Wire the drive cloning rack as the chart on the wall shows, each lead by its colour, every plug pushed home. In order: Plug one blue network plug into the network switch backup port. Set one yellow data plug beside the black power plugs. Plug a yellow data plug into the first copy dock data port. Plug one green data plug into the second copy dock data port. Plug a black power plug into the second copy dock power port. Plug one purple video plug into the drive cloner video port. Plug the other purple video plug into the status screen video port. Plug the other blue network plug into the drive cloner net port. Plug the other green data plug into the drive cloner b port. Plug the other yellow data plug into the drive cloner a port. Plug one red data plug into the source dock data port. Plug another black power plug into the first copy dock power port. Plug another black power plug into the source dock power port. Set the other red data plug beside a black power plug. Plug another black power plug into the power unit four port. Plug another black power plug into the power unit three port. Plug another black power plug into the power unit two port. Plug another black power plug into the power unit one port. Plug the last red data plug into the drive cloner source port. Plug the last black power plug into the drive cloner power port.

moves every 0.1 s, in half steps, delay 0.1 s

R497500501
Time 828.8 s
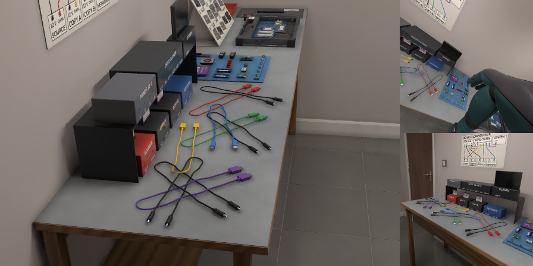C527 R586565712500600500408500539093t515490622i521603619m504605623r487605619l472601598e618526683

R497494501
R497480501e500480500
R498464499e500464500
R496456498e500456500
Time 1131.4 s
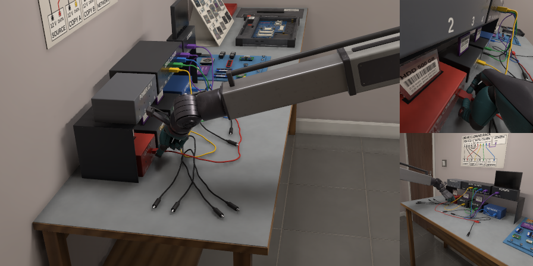C527 R458685584452588496510510599000t517536604i518562604m507532569r492528564l483531556e506633557

R481502501
R481502501
R484504500500498500500
R495504497
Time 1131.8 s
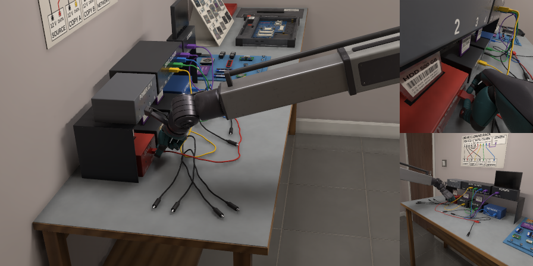C527 R457685584452588496511511599000t515536603i518562604m507532569r492528564l483531556e505633557

R502504496
R502502496
hold
R499502497
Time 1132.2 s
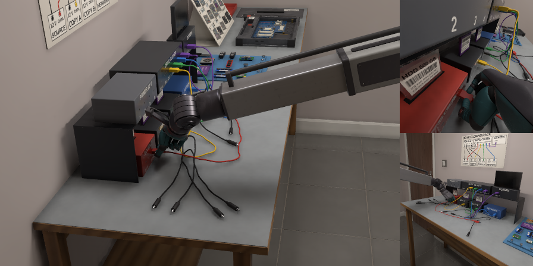C527 R457685584452588496510510599000t517536604i518562604m507532569r492528564l483531556e506633557

hold
Rt502515491i503486492l500500501
Rt500505498i501495498r500500499l500500501
Rt500499500i500501500r501500500l501500500
Rr500500501l501500500
Rt501498500r499500500
Rt500499500i500499500r499500500
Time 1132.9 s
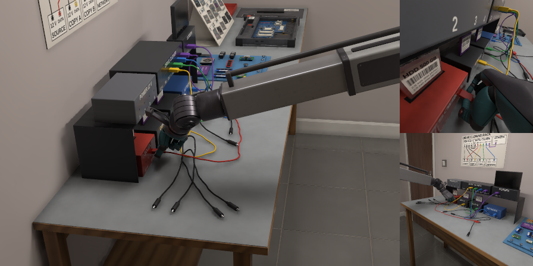C527 R457685583452588495510510599000t517535604i518564604m507532569r493528564l483531556e506633556

Rt500497501i500501500
Rt500496501i499503500
hold
Rt500498499
R502498501
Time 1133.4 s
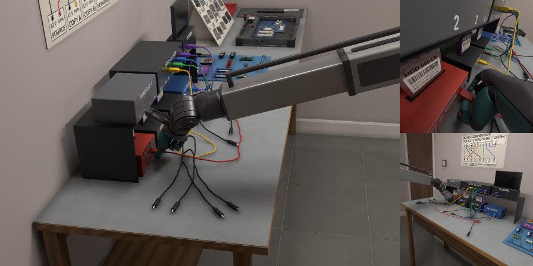C527 R457685583452588495510510599004t517531605i518568604m507532569r492528564l483531556e506633556

R510488499
R519478494500498500500
R529474488500492500500
R535474482500484500500t500499500i500499500m500500503r500500502l500500502
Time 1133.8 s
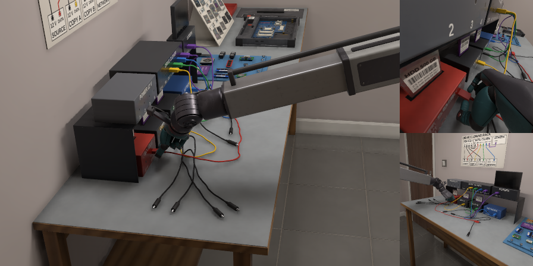C527 R459684582452588495510510599005t517531603i518568604m507532569r492528564l483531556e508631556

R533480477500474500500t500498500m500502509r500501505l500500505
R529490475500466500500i500499501r500501505l499501510
R526498473501462498500m500502509r499502510l500500507
R526500473501462498500m500501504
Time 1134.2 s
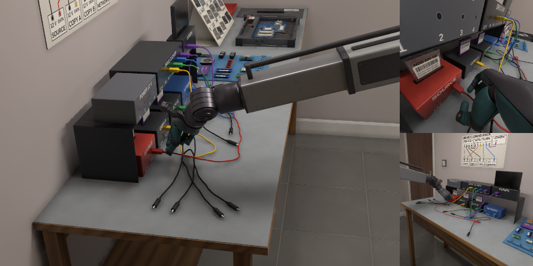C527 R466679577454588487492510599006t517529603i518568604m507534576r492529569l483531560e519628555

R526500473500462500500m500501503r499502506l500500505
R526498473500460500500m499501503r500501503l500502506
R526498473500460500500r500501502
R527498471500460500500m500501503l500501502
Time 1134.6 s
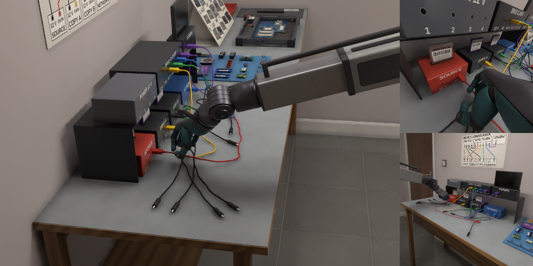C527 R471679571459588478468509594007t517529603i518567605m507535581r491531576l482531566e529627556

R527500471500460500500m500501503l500500502
R525500470500460500500m500501503l500500501
R524498472500460500500
R524498472502460501500m500501502
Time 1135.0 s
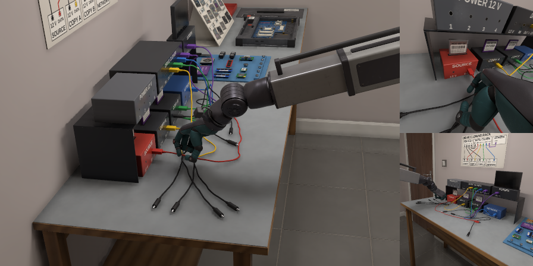C527 R477679564467589468442508581008t517529603i518567605m506536584r491532578l482532570e537627558

R526498473502460501500
R525500470500460500500
R525500470500460500500
R525500470500458500500
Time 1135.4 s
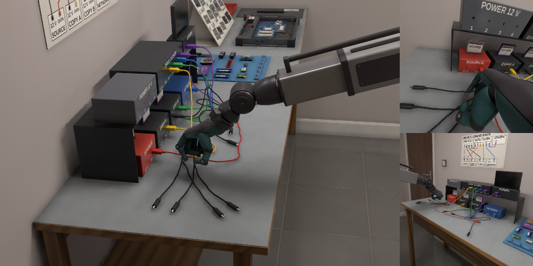C527 R483679558477589461421507562008t517529603i518567605m506536586r491532578l482532570e542627560

R525500470500458500500
R525500470500460500500
R525500470500460500500
R525500470500460500500
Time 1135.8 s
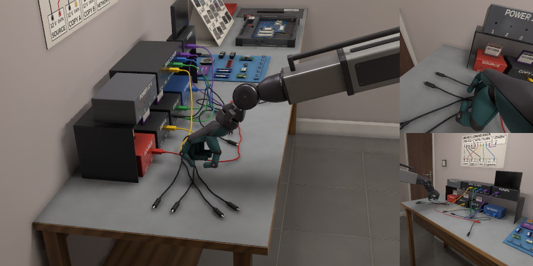C527 R488679551489590458407506536008t517529603i518567605m506537586r491532578l482532570e545627563

R525500470500460500500
R525500470500460500500
R525500470501458498500
R525500470501458498500
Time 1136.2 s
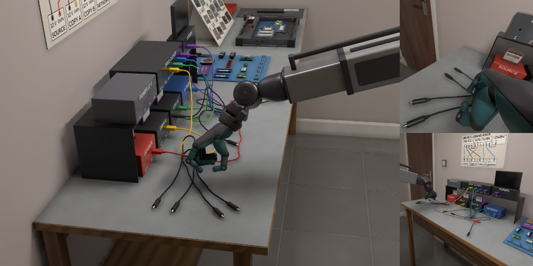C527 R495679543502591458400505505008t517529603i518567605m506537586r491532578l482532570e545627564

R526500469500460500500
R526500469500460500500
R526500469500460500500
R525498470498460499500
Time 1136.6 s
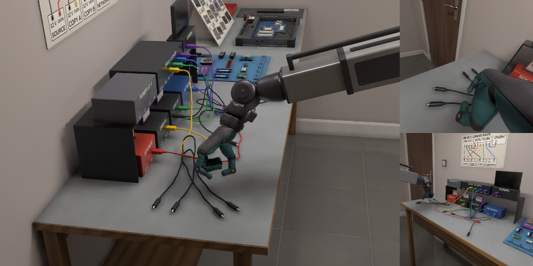C527 R501679537514591461403504476008t517529603i518567605m506537586r491532578l482532570e544626563

R525500470498460499500
R522500471500462500500
R520504475500466500500
R518510480500472500500
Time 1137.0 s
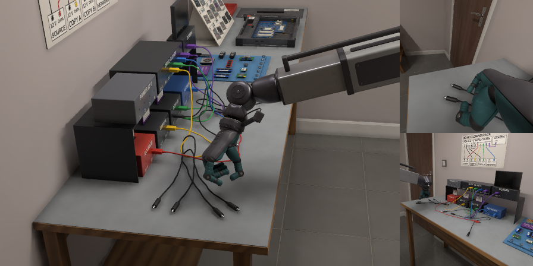C527 R506679530523592467414504450008t517529603i518567605m506537586r491532578l482532570e541627561

R511522488500480500500
R505530496
R500524500
hold
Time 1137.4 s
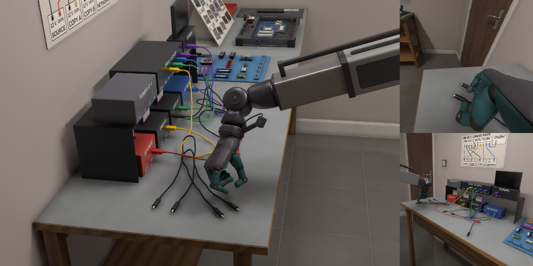C527 R509683527528592471422504437008t517529603i518567605m506537586r491532578l482532570e539630560

hold
hold
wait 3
R497508494t500498501i500501500
R494518486499500497500
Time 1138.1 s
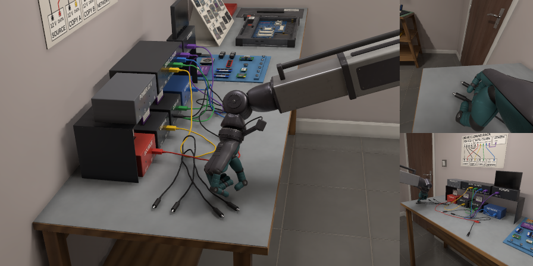C527 R509685527528592471422504438008t517529603i518567605m506537586r491532578l482532570e538631559

R494528486
R494534490
R497532494
R498524499
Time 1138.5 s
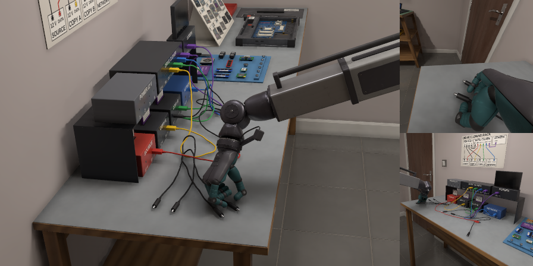C527 R508691524529591471422505438010t517527604i518568605m506537586r491532578l482532570e536636557

R501514503
hold
Ri499501502
hold
Rt500502500
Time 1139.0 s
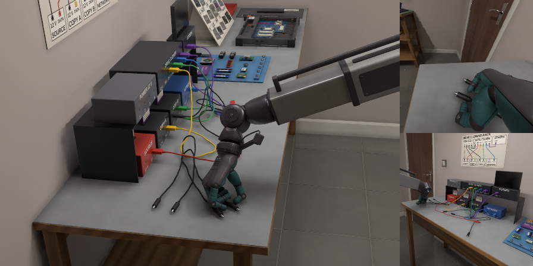C527 R508692523528591471422504437010t517527604i518568604m506537586r491532578l482532570e536638557

R503506504t500505500i499497502
R503504504
Ri500497501
Rt500502500i500496500
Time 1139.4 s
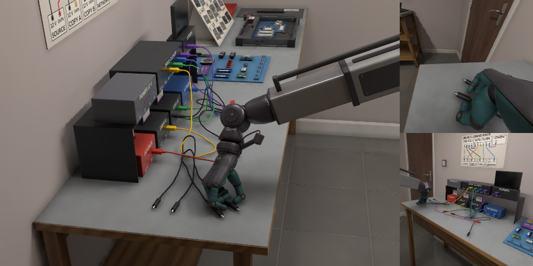C527 R508692523528591471422504437006t517531604i518567605m506537586r491532578l482532570e536638557

R503508504t500502500
R503510504i500496500
R503510504t500502499i500496500
R503512504t500497499
